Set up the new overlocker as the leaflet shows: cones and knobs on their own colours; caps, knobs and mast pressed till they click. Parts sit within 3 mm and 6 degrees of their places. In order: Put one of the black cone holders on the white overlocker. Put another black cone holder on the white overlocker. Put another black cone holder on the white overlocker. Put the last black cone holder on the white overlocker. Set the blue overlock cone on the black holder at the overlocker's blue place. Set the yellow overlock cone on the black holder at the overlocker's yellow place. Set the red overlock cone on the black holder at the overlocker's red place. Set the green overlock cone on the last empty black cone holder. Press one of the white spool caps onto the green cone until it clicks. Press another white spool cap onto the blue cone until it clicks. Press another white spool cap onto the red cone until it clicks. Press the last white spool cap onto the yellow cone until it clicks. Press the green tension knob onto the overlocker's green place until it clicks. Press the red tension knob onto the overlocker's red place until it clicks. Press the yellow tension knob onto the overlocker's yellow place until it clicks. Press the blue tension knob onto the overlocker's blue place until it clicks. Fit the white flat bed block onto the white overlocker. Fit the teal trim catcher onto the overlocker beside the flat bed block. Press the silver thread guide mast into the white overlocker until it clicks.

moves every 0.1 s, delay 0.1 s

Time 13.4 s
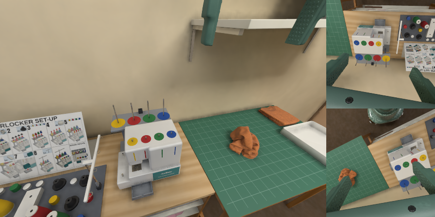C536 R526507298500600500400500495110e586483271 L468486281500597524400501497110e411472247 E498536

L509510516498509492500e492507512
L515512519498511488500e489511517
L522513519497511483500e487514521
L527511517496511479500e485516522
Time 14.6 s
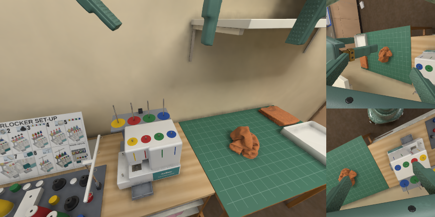C536 R526507298500600500400500495110e586483271 L492491296570571500429569515110e398488267 E498536

hold
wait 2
L501500499
L503500497499501498500e500499499
L506500494496503496500e500497497
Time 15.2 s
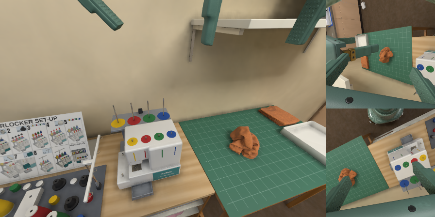C536 R526507297500600500400500495110e586483271 L493491296571571500430570515110e398488267 E498536

L508499493494504494500e500496495
L511497493492504492500e501495493
L512494494490503489500e501494492
L512490498489500486500e500494490
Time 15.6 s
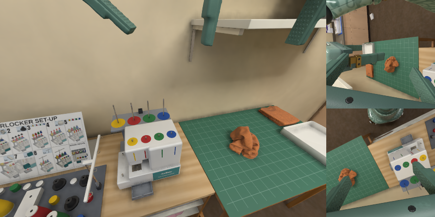C536 R526507298500600500400500495110e586483271 L497490294577563489438578511110e399486265 E498536

L511487504489497484500e500494489
L509485511490495483500e500494489
L505483517490492483500e499494490
L501483521491490484500e499495490
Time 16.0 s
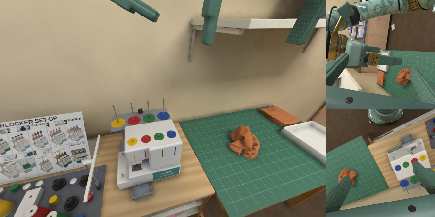C536 R526507297500600500400500495110e586483271 L502485297590540485459591494110e399483260 E498536

L498484522493489486500e499496490
L497487521495490489500e499497492
L496491516496492492500e499497495
L497495509498495495500e499498496
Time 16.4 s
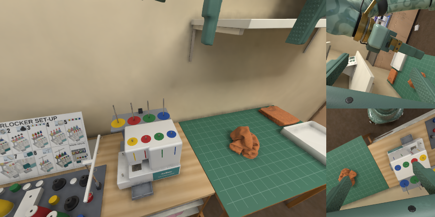C536 R526507297500600500400500495110e586483271 L501478306598521496479596480110e399481257 E498536

L499498503
hold
L500500500500500500500
hold
hold
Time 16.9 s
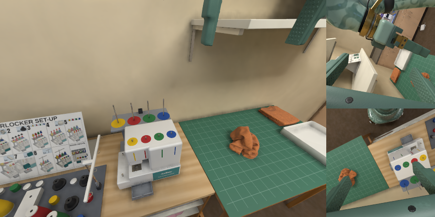C536 R526507298500600500400500495110e586483271 L500478308598518498482596478110e398481256 E498536

L500499501499499499500
L500499505498498498500
L499498510496496496500
L498498516493493494500
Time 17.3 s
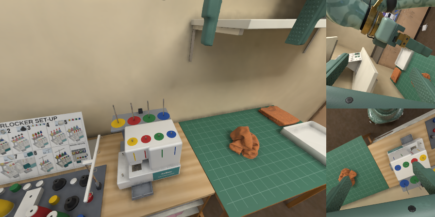C536 R526507298500600500400500495110e586483271 L500478310599516500485596476110e398481256 E498536

L497498522491491492500e492511510
L495499529489489490500e489515514
L491501535486486488500e488516514
L486503541483483487500e487518513
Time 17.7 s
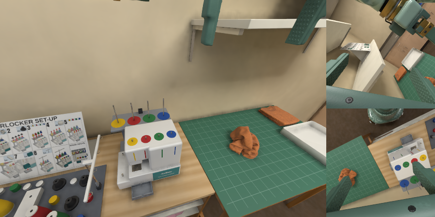C536 R526507298500600500400500495110e586483271 L498477321599503513502592460110e395486261 E498536

L481508546480481485500e486522514
L475514550477479484500e485524514
L468522553474478484500e484526513
L462531553471476484500e484529513
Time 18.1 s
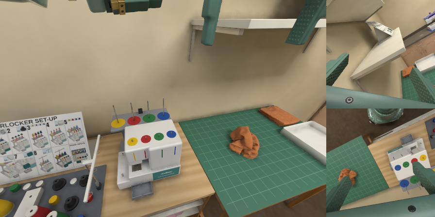C536 R526507298500600500400500495110e586483271 L489482342590491543536570439110e390494267 E498536

L456542552469474484500e483531511
L450552548468473485500e483533509
L446562540467473486500
L444571531466472488500e484533504
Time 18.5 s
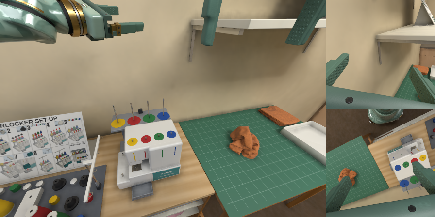C536 R526507297500600500400500495110e586483271 L469502364566501575573526436110e383507272 E498536

L442577520466471489500e485533502
L442581508467472491500e485532498
L444581496468473493500e487528496
L445578485469474496500e488526494
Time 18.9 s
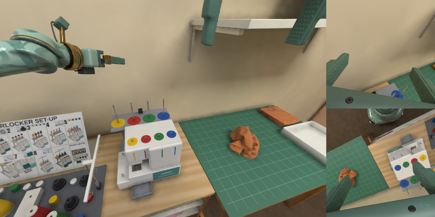C536 R526507298500600500400500495110e586483271 L444536372533535587594487469110e376522272 E498536

L449573476470476498500e488525493
L453567470472478500500e491524493
L457558466475480502500e492520492
L461550464478482503500e493518492
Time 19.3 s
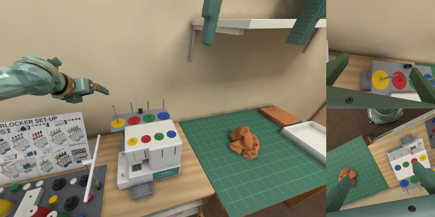C536 R526507298500600500400500495110e586483271 L422567361506570571597479511110e371534269 E498536

L465541464480484504500e494514492
L470533467483487505500e494512491
L475525470486490505500e496509493
L481519475489492504500e497507495
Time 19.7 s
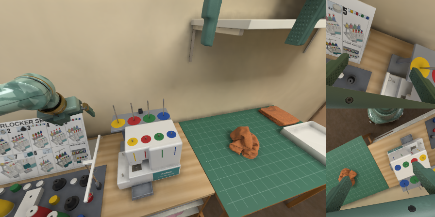C536 R526508298500600500400500495110e586483271 L407584347489586550593491536110e367541264 E498536

L485514481491494503500e497506495
L490509487494496502500e499504498
L495504493497497501500
L499500497499499501500
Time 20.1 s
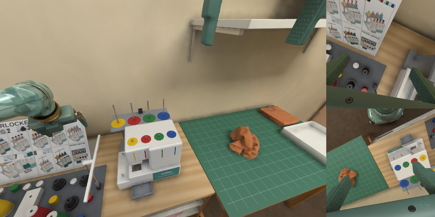C536 R526507297500600500400500495110e586482271 L401590339482590538590499545110e366543262 E498536

L500499499
hold
L500500500
E504501
E524506
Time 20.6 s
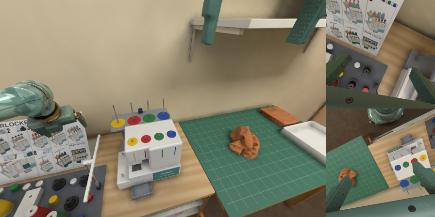C536 R526507297500600500400500495110e586482271 L401589339481591538589500545110e366543262 E498536

E554515
E584523
E601528
E598527
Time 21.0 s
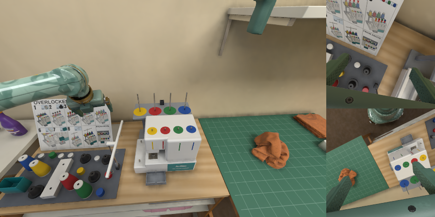C539 R541506289500600500402500520110e593481249 L431588359491591541598500522110e378541293 E512540

E574520
hold
hold
hold
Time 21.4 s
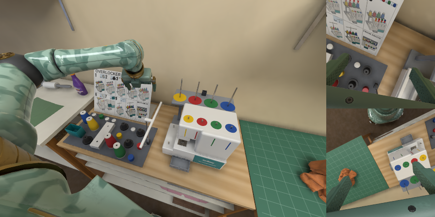C544 R557504273500600500412500548110e594479219 L473586374504591542600500491110e402540327 E529544

hold
hold
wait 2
L497514496502504500460
L495529492504509499460
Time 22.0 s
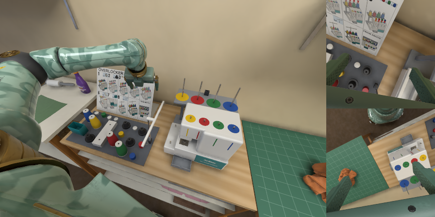C544 R557504273500600500413500549110e594479218 L474587374505590543599500490110e403540328 E530545

L493540490506512498460
L492546488507513498470
L492548487507514498500
L492548487507515497500
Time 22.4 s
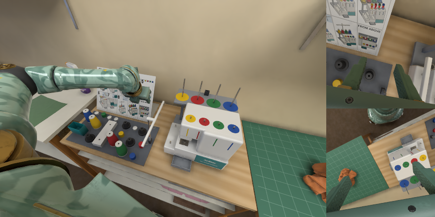C544 R557504273500600500413500549110e594479218 L471606370514586549596500472050e396546322 E530545

L492549487507515497500
L492547488507514496500
L494542489507513496500
L495537490505512497500
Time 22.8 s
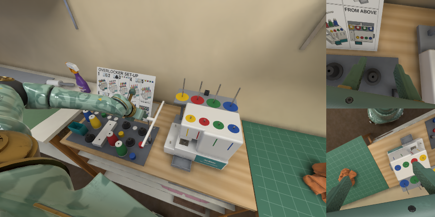C544 R557504273500600500413500549110e594479218 L468627365529580553588500452050e390552316 E530545

L496533492503508498500
L497528495
L498516498
L500505499
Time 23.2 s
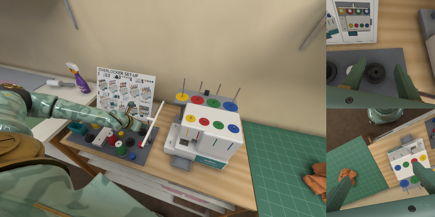C544 R557504273500600500413500549110e594479218 L467640362535577553583500444050e390556315 E530545

hold
hold
hold
hold
L499508500
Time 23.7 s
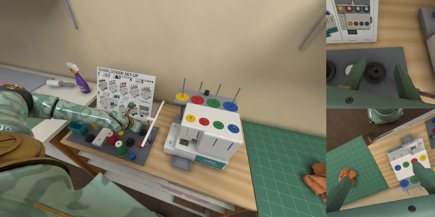C544 R557504273500600500413500549110e594479218 L467641362535577553583500444050e390557315 E530545

L498517501
L498520501
L499518500
L499516499
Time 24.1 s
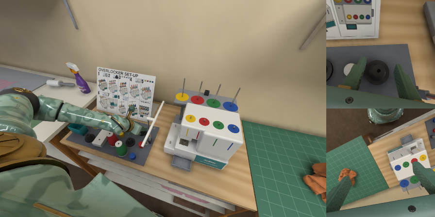C544 R557504273500600500413500549110e594479218 L466648362535577553583500444050e392560316 E530545

L500513499
L500508500
hold
hold
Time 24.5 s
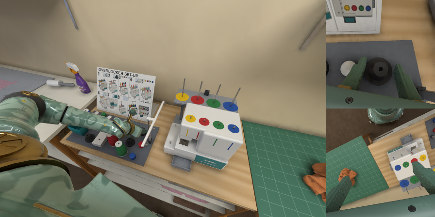C544 R557504273500600500413500549110e594479218 L466653362535577553583500444050e394563316 E530545

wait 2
L500500499500500500460
L500500499500500500460
L500499500500500500470
hold
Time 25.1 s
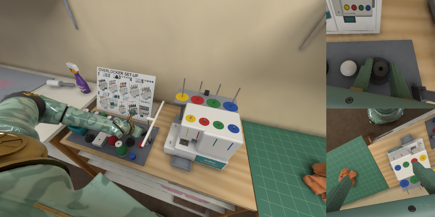C544 R557504273500600500413500549110e594479218 L466653362535577553583500444029e394563316 E530545

L500497500
L500485500
L501470500
L504457500
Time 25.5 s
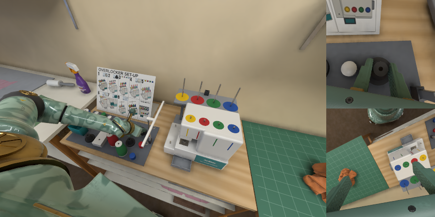C544 R557504273500600500413500549110e594479218 L466650362535577553583500444029e393562316 E530545

L507450501
L509448502
L512448503
L515449503e500485502
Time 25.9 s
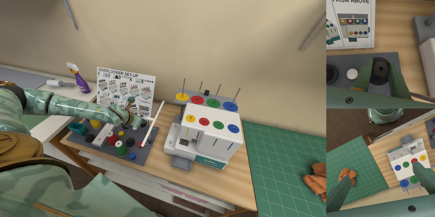C544 R557504273500600500413500549110e594479218 L469629363535577553583500445029e388553314 E530545

L519450502e503488505
L523452502e509490510
L527455501500499500500
L531457501
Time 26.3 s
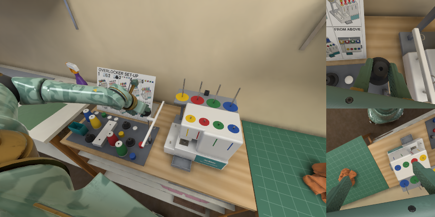C544 R557504273500600500413500549110e594480218 L477608364536577553583500444029e389547316 E530545

L535460500
L538464499
L541466498
L543469498
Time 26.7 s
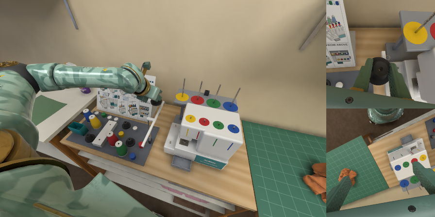C544 R557504273500600500413500549110e594479218 L491590363535577553584500445029e400545326 E530545

L545471498
L546473497
L546475496
L547477496
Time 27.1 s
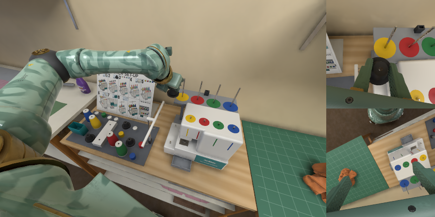C544 R557504273500600500413500549110e594479218 L511577362535577553584500445028e420540335 E530545

L548479497
L549480497
L550481497501500499500
L550483497
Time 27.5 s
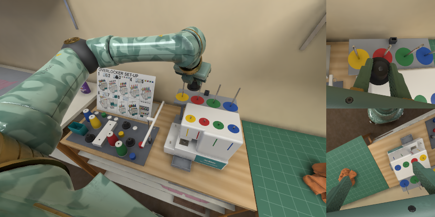C544 R557504273500600500413500549110e594479218 L532568361535578553584500445028e442534338 E530545

L550484498e550487492
L551486499
L550488499
L547493499
